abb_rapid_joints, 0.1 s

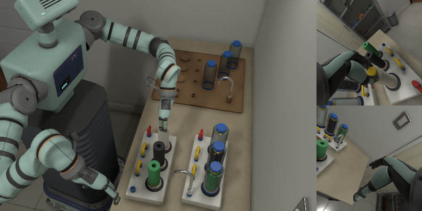R joints 39 74 10 110 114 -123 68, 470 -404 1127, 0 0 -100, 100 0 0, 81, tips 13 -10 103, 18 89 104, 3 90 105. L joints 73 31 -45 93 100 -87 23, 504 -30 1002, -2 -2 -100, -35 94 -1, 25, tips 12 -19 105, 17 -56 105, 3 -57 105. Torso joints 242. Base. Camera 764 -700 1906, -26 62 -74, 93 38 0
T_ROB_R: MoveAbsJ [38.5,74.1,9.9,109.7,113.8,-123.0,68.5], vmax, fine, tool0;
T_ROB_R: g_MoveTo 80.6;
T_ROB_R: Set_thumb [12.6,-10.3,103.3];
T_ROB_R: Set_index [17.8,89.0,104.3];
T_ROB_R: Set_middle [3.4,89.6,105.3];
T_ROB_L: MoveAbsJ [73.2,31.4,-45.1,93.1,100.1,-87.5,23.0], vmax, fine, tool0;
T_ROB_L: g_MoveTo 24.8;
T_ROB_L: Set_thumb [12.3,-18.9,104.6];
T_ROB_L: Set_index [17.4,-55.7,105.2];
T_ROB_L: Set_middle [3.1,-56.7,104.8];
Set_torso [242.0];
Set_base [0.0,0.0,0.0];

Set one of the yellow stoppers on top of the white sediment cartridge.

T_ROB_R: MoveAbsJ [38.7,74.0,9.8,109.6,113.7,-123.0,68.4], vmax, fine, tool0;
T_ROB_L: MoveAbsJ [73.0,31.2,-45.2,92.8,99.9,-87.4,22.7], vmax, fine, tool0;
T_ROB_L: g_MoveTo 10.0;
T_ROB_L: Set_thumb [13.5,-33.8,101.1];
T_ROB_L: Set_index [17.1,-46.0,102.4];
T_ROB_L: Set_middle [3.2,-52.0,103.9];
Set_base [-0.1,-0.1,0.0];
